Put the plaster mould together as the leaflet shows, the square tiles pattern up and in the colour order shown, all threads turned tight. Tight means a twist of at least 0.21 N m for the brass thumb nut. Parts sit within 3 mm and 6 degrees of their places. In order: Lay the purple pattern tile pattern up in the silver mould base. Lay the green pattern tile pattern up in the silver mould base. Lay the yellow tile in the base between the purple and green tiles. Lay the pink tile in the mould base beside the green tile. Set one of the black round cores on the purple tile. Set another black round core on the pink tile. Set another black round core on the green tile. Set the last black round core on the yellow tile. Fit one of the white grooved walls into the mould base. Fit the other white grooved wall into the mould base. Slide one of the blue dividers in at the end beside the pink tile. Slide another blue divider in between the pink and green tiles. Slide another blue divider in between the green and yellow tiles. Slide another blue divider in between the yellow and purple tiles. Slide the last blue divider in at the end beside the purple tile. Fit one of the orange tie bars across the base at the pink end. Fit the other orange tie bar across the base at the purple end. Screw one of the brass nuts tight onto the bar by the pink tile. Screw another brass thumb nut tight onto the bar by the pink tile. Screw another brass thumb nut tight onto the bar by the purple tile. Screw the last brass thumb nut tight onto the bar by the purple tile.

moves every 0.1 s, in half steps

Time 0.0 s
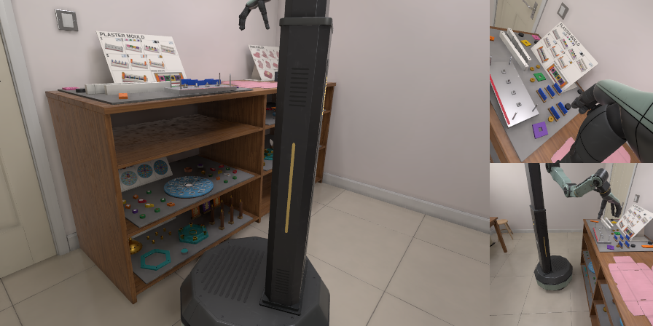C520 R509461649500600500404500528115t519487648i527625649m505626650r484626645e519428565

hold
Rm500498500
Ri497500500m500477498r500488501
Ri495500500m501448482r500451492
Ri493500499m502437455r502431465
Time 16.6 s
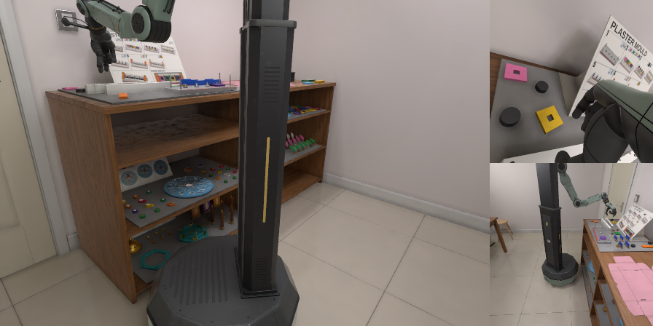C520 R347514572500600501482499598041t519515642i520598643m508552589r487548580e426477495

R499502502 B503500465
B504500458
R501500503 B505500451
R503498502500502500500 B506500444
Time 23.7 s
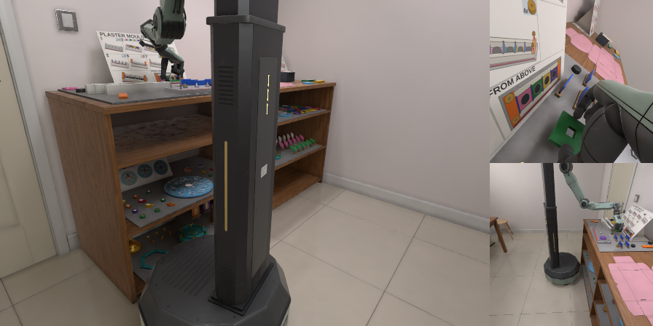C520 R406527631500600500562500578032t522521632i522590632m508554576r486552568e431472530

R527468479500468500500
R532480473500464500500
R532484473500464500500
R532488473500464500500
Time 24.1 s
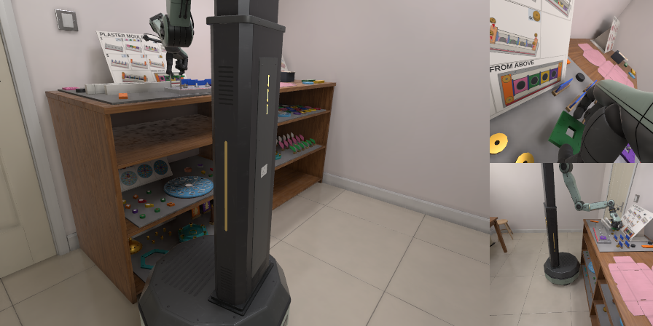C520 R412522625500600500539500592032t522521632i522590632m508554576r486552568e440479520

R531488474499462502500
R531492474497462501500
R532494473500464500500
R532494473500464500500
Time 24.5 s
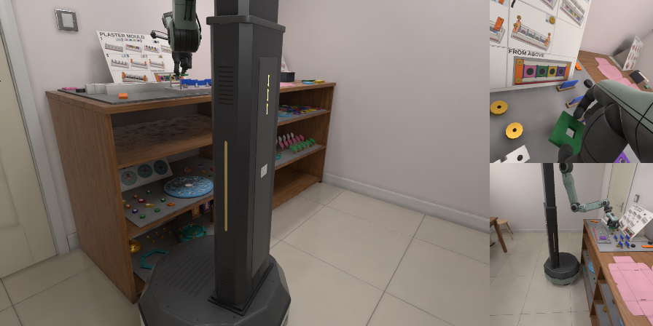C520 R419520619500600500510500599032t522521632i522590632m508554576r486552568e448483511

R532494473500462500500
R531498474500462500500t499512497i501489497r500500499
R531500474500464500500
R532502473499464502500
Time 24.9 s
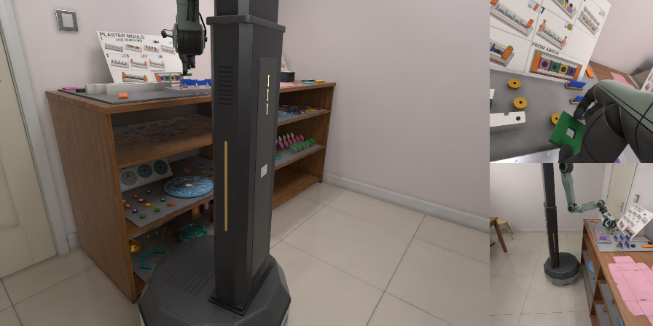C520 R426520613500600500482500598032t521521632i521591632m508554576r486552567e453485504

R532504473497464501500
R532504473498462499500
R533504475500462500500
R533508475500464500500
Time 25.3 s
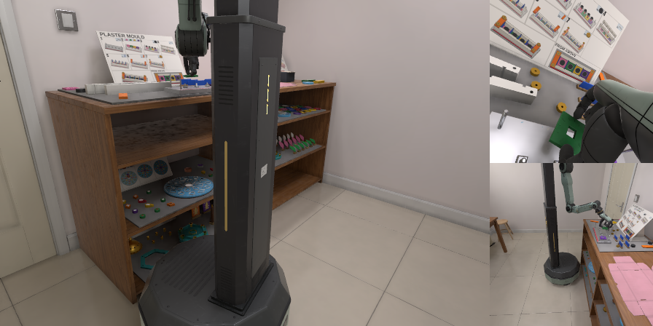C520 R434521607500600500454500589032t520521632i521591632m508554576r486552567e457486500

R531510474498464499500
R529510475498466499500
R526508480499472502500
R518506485499478502500
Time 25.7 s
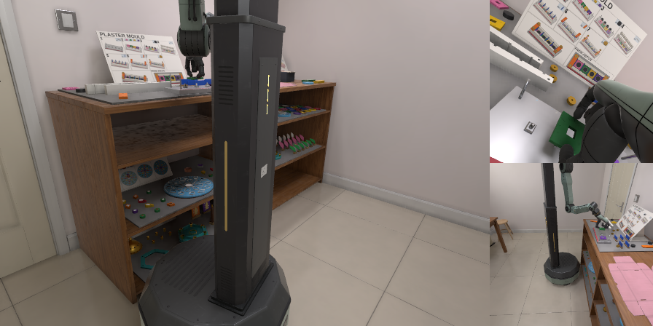C520 R440523602500600500434500575032t520521632i521591632m508554576r486552567e459486499

R513504489498484499500
R508502495498492499500
hold
hold
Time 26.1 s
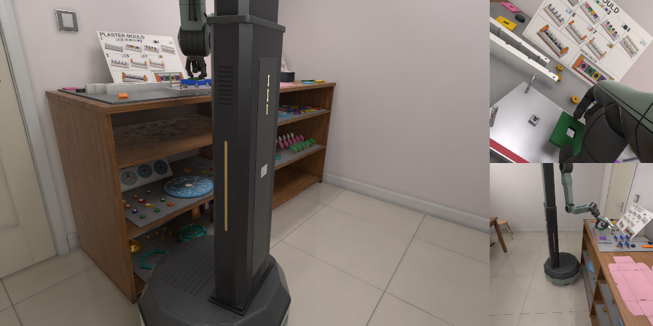C520 R441523601500600499430500572032t520521632i521591632m508554576r486552567e460486500

R497502501
R497506501500498500500
R497510501
R500516500
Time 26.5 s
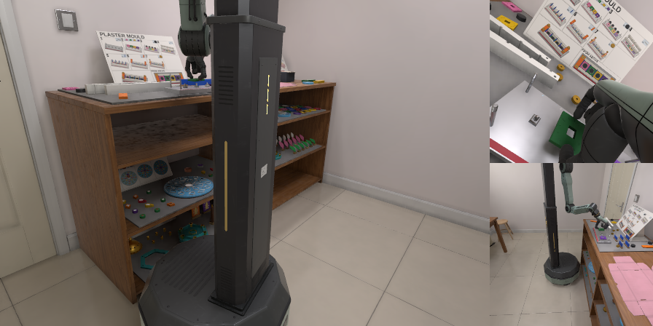C520 R441525602500600499429500571032t520521632i521591632m508554576r486552567e460486500

R501520498
R501520498
R500518500
R500518500
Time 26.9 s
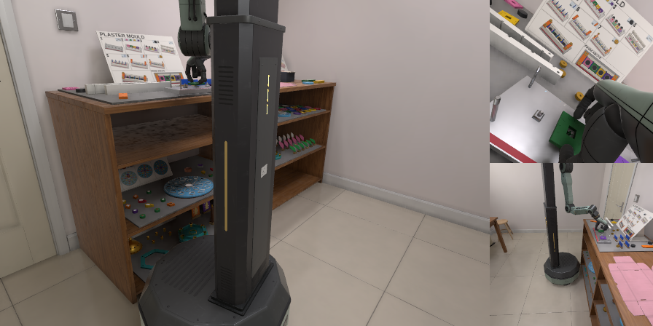C520 R441529601500600499429500571032t520521632i521591632m508554576r486552567e460486499

R498516499
R500512500
R500508500
R497508501
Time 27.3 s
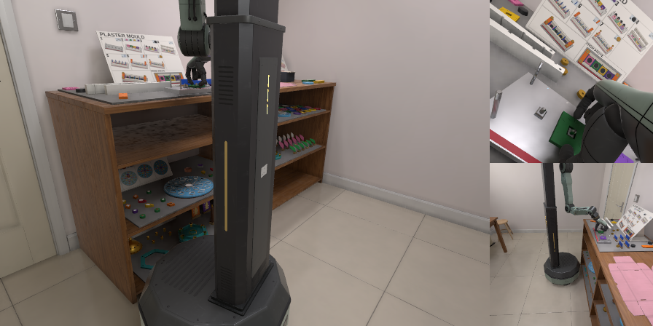C520 R441532601500600499430500571032t520521632i521590632m508554576r486552567e459486499

hold
hold
R498500499t501509498i501492498
R498498499t500503499i500497499
R498494499t500500501i500500501
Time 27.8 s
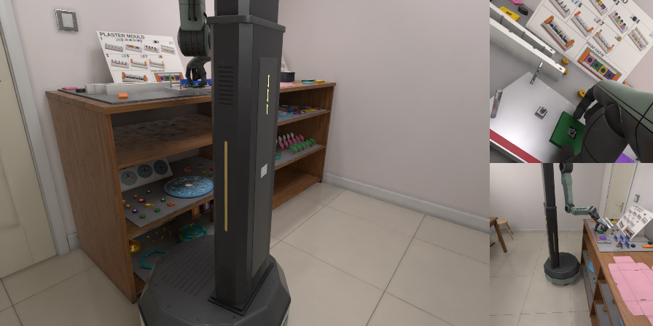C520 R441532601500600499430500571032t520521632i521590632m508554576r486552567e459486499

R498490499t500499502i500501502
R500488500t499499502i499502503
R500482500t499497504i499503504m500499502r500499502
R499464495t498494509i498506509m500499507r500498506
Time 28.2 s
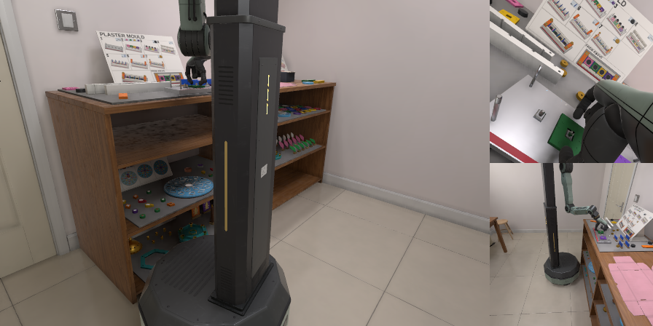C520 R440529601500600499429500571035t519519635i521593636m508553576r486552567e459486499

R492448486500498500500t499497506m500500507r500499506
R479444460500494500500t499499503m500500507r500499507
R468446432500492500500m500500507r500499506
R460452418498490499500t501499500r500498505
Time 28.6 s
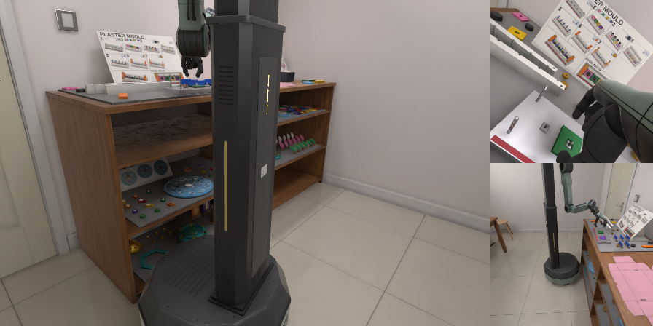C520 R436517593500600500427500568040t518516641i519598643m508552586r487549576e459487494

R454456417498490499500t501498501m500500503r500499503
R445462424499490502500
R434468431499488502500r500500501
R422476440497486501500
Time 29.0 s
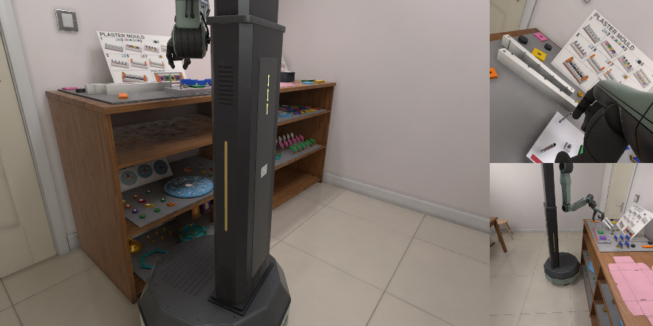C520 R424508576501600501422500562042t519514642i519597643m508552589r487548579e458488483

R411484450497486501500
R404492462497486501500
R400498473499488502500
R397506486499488502500
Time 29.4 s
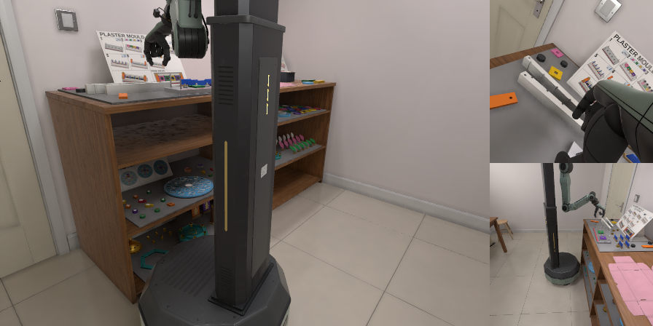C520 R403506567501600500416501554042t519514642i519597643m508552589r487548580e458488483

R395512496499488502500
R396518506501490503500
R397522513501490503500
R400526520501490503500
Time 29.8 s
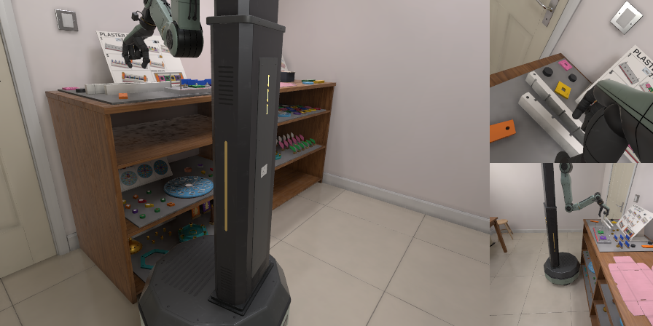C520 R381510568502600500412502547042t519514642i519597643m508552589r487548580e452487492

R400528524501490503500
R402530528501492503500
R405530532501492503500
R405532535501492503500
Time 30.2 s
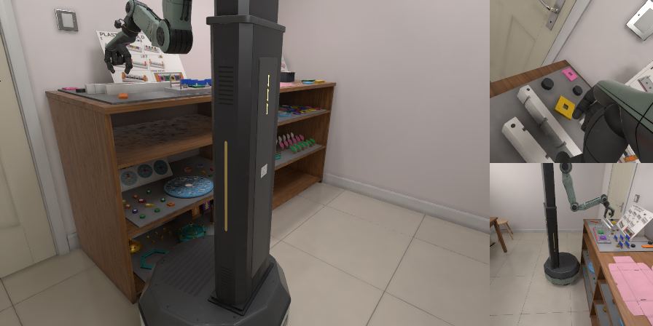C520 R359516574502600500409502541042t519514642i519597643m508552589r487548580e441484503

R408534534501494503500
R418532533502494504500
R429526530502494504500
R445520523
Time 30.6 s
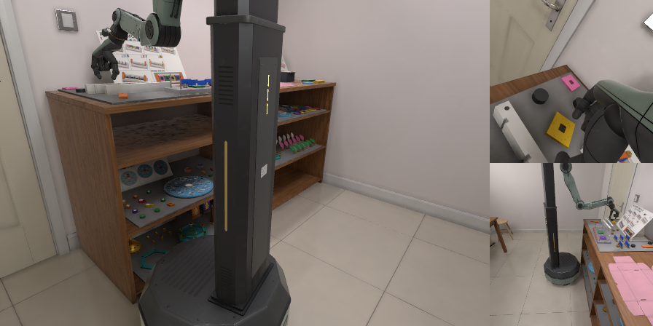C520 R341523581501600500407501536042t519514642i519597643m508552589r487548580e429478513

R461516519502498501500
R481510509
R494502503
hold
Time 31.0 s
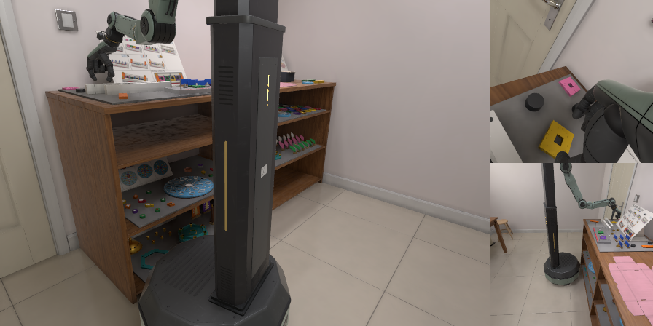C520 R336525583501600500406501535042t519514642i519597643m508552589r487548580e425476516

hold
R502510501
R502520501
R501528503499498502500
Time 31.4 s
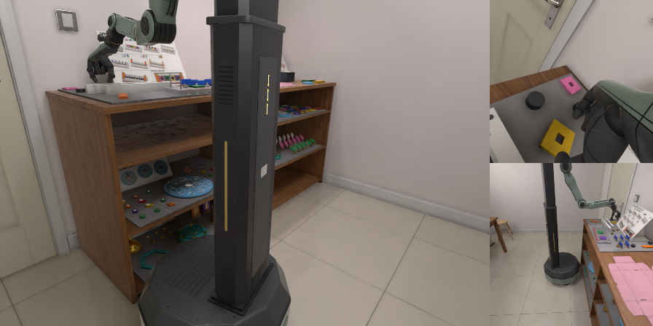C520 R336527583501600500406501535042t519514642i519597643m508552589r487548580e425476516

R501530503
R502530501
R503526499502500501500
R500518500
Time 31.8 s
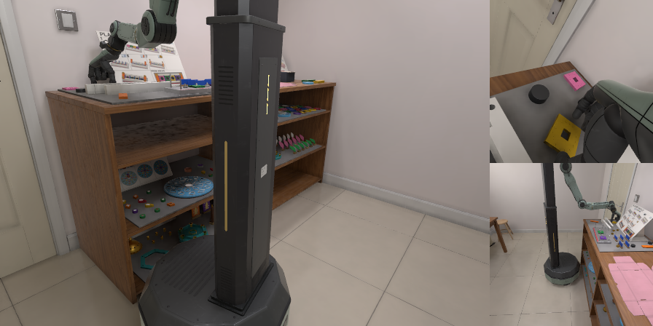C520 R336533584500600500406500534042t519514642i519597643m508552589r487548580e426476516

R500514500
hold
hold
R501506498t501502497i501499497
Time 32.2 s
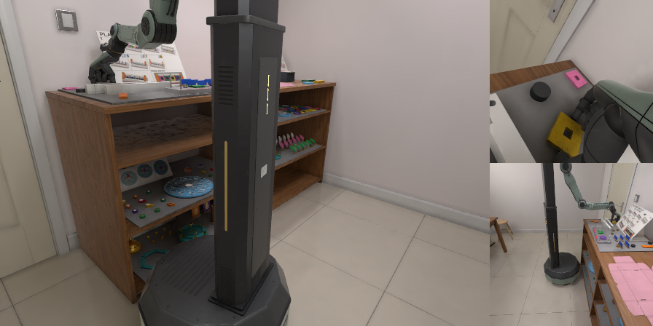C520 R336535584500600500406500534042t519514642i519597643m508552589r487548580e426476516

R501510498t502505492i502495492
R500512500t502506491i502496492
R497510501t501505492i501496492
R499506502t501505494i501496494
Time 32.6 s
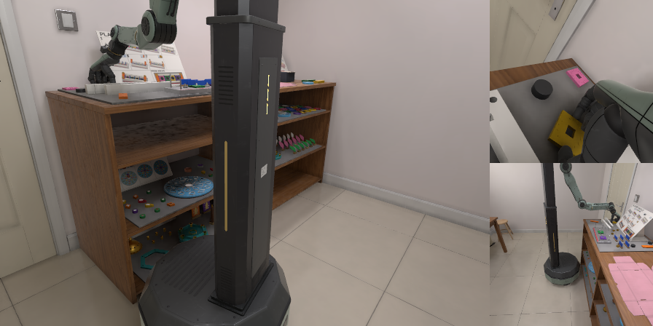C520 R336537584500600500406500534033t521520633i521592634m508552589r487548580e426476516

R500502500t500500501i500499500
Rt500503502i500497502m500500499r500500499
Rm500500497r500500497
Rt500504499i500496499m500500496
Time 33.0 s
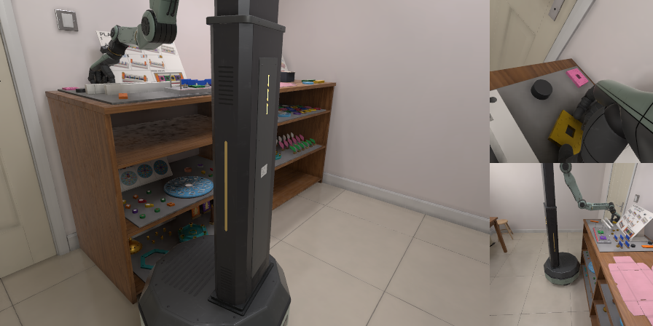C520 R336537584499600501406499534031t521522633i521591634m508553588r487548578e426476516

Rr500500497
Rm500500498r500501498
Rr500501498
hold
R501502498
R501500498
hold
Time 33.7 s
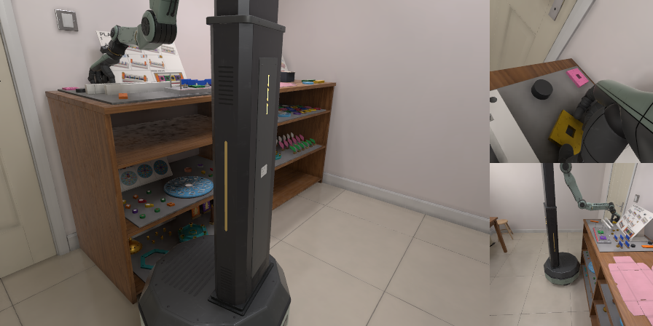C520 R336537584500600500406499534031t521522632i521591633m508553584r487549575e426476516

hold
hold
R500500500
R500498500
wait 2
Ri501495499m500500499r500500499
Rt501505499m500500498
hold
Rt501507498i501494498m500500497r500501498
hold
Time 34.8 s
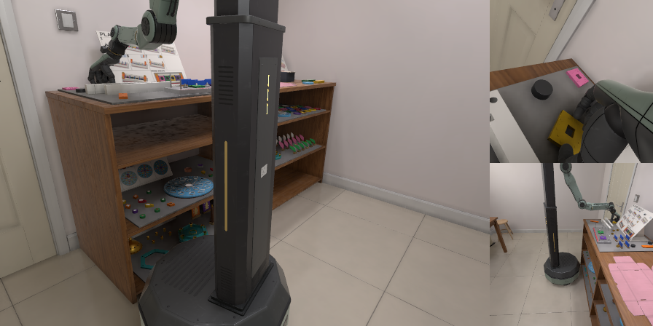C520 R336537584500600500406500534031t521522632i522591633m508553582r487550573e426476516

R500498500t500508498i501492498m500500498r500501498
hold
R500498500t500509498i501491498m500501498r500500498
hold
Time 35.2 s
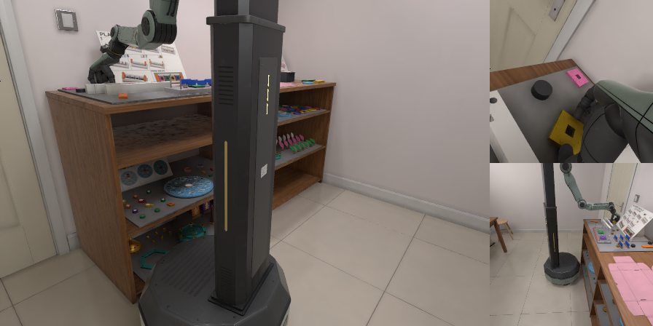C520 R336537584500600500406499534031t521522632i522591633m508553580r487551571e426476516

Rt500511497i501489497m500501498r500501498
hold
Rm500500498r500501498
hold
R500498500
R500488500
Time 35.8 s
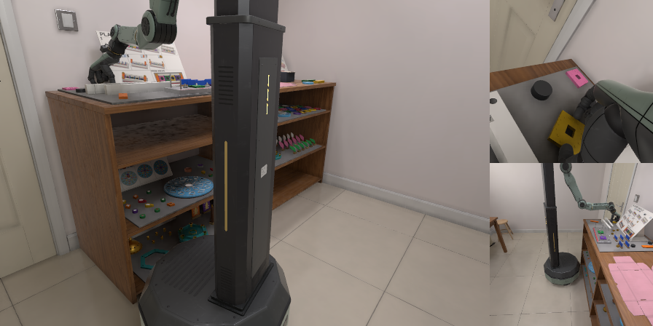C520 R336536584500600500406499534031t521522632i521591633m508554576r486552568e426476516

R501474498
R508458498
R520446493500502500500
R547448484498504499500
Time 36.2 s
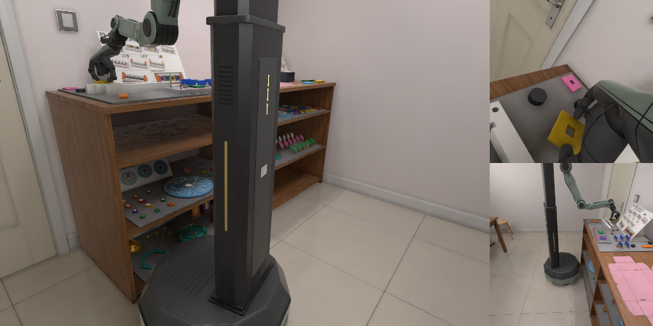C520 R339526583499600501406499535031t521522632i521591633m508554576r486552568e428478514

R574454474498506499500
R588460469498506499500
R594464467500506500500
R593466469498506499500
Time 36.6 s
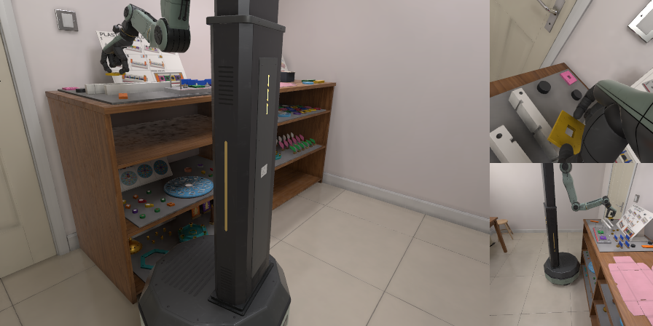C520 R359517576498600501408498540031t521522632i521591633m508554576r486552568e440483504

R594468470497508498500
R596472475499508497500
R600474480499508497500
R600476487497508498500
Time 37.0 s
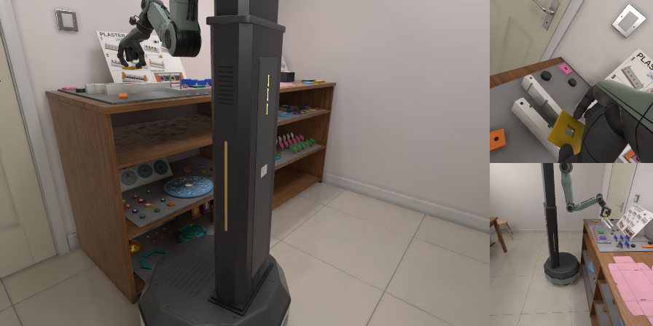C520 R380511570498600501411498546031t521522632i521591633m508554576r486552568e451487494

R602480493497508498500
R604484501499510497500
R603488507499510497500
R602492516499510497500
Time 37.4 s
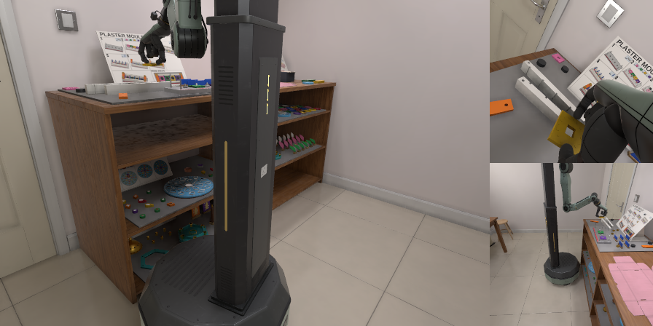C520 R403507571498600501415498552031t521522632i521591633m508554576r486552568e457488486

R601496525499510497500
R599504533499512497500
R595510544499512497500
R589516555499510497500
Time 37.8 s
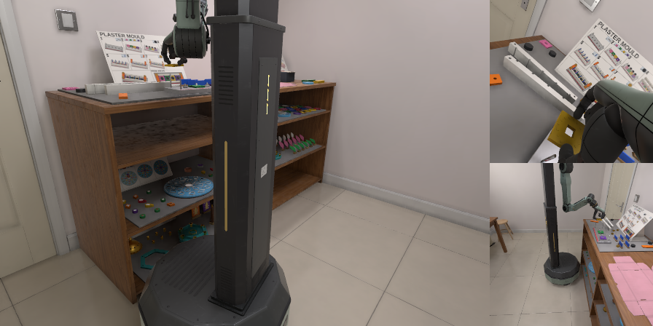C520 R424508579498600501419498559031t521522632i521591633m508554576r486552568e458488486

R582522562499510497500
R575526570499512497500
R569530576499512497500
R563534579501510498500
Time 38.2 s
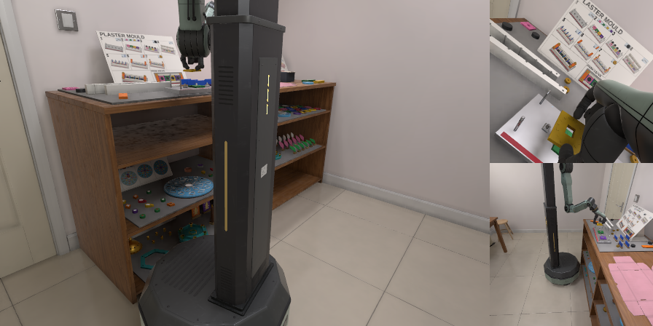C520 R440514594499600500425499566031t521522632i521591633m508554576r486552568e459487496

R558534578501510498500
R550532573501508498500
R540530566501508498500
R530524552
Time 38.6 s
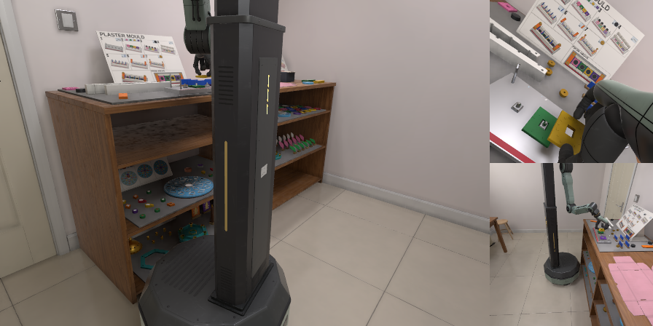C520 R451521609499600499429500570031t521522632i521591633m508554576r486552568e462484508

R521516536503504499500
R510508518
hold
hold
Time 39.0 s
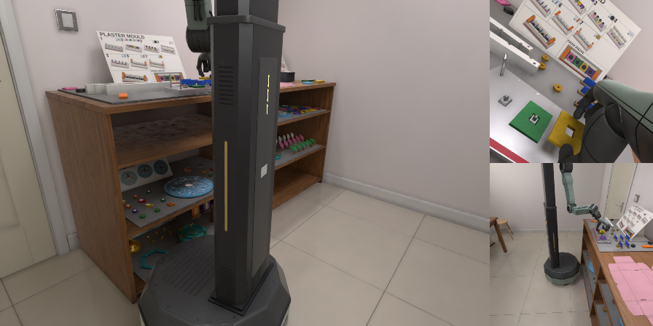C520 R453523613499600500429499571031t521522632i521591633m508554576r486552568e464483512

R500500500501500498500
hold
hold
R499500502
R499502502
